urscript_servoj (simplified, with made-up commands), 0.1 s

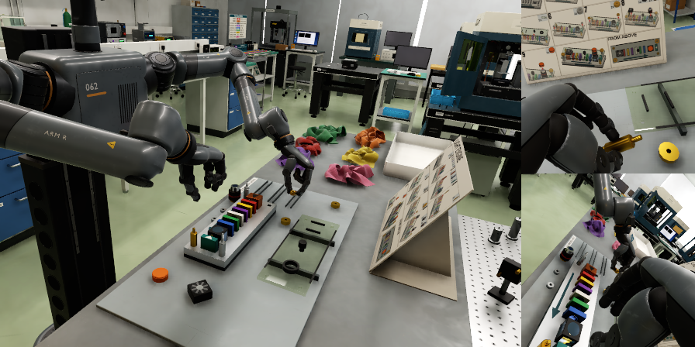R joints 82 85 -90 107 -34 46 107, 493 -114 197, 3 19 -98, 11 98 19, 30, tips 17 23 123, 26 70 125, 6 70 124, -13 40 67. L joints 61 87 -85 121 41 -34 103, 585 227 79, 6 -43 -90, -95 -29 7, 3, tips 17 -32 123, 25 -59 124, 6 -45 63, -14 -42 56. Torso joints 655. Base. Camera 887 -692 545, -38 83 -40, 89 44 7
right: servoj([1.4226, 1.4757, -1.5713, 1.8645, -0.5881, 0.8088, 1.8707])
right: rq_move(175)
right: set_thumb([0.017, 0.023, 0.123])
right: set_index([0.026, 0.070, 0.125])
right: set_middle([0.006, 0.070, 0.124])
right: set_ring([-0.013, 0.040, 0.067])
left: servoj([1.0666, 1.5162, -1.4833, 2.1113, 0.7225, -0.6014, 1.8029])
left: rq_move(246)
left: set_thumb([0.017, -0.032, 0.123])
left: set_index([0.025, -0.059, 0.124])
left: set_middle([0.006, -0.045, 0.063])
left: set_ring([-0.014, -0.042, 0.056])
set_torso([0.655])
set_base([0.000, 0.000, 0.0000])

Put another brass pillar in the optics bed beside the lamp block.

right: servoj([1.4113, 1.3825, -1.5498, 1.8782, -0.5699, 0.6970, 1.9082])
right: rq_move(178)
right: set_thumb([0.017, 0.024, 0.123])
right: set_index([0.026, 0.068, 0.125])
right: set_middle([0.006, 0.069, 0.124])
right: set_ring([-0.013, 0.040, 0.066])
left: servoj([1.0093, 1.5626, -1.4565, 2.1533, 0.7207, -0.4324, 1.8291])
left: rq_move(255)
left: set_thumb([0.018, -0.037, 0.121])
left: set_index([0.024, -0.053, 0.122])
left: set_ring([-0.013, -0.042, 0.057])
set_base([0.000, 0.000, -0.0005])
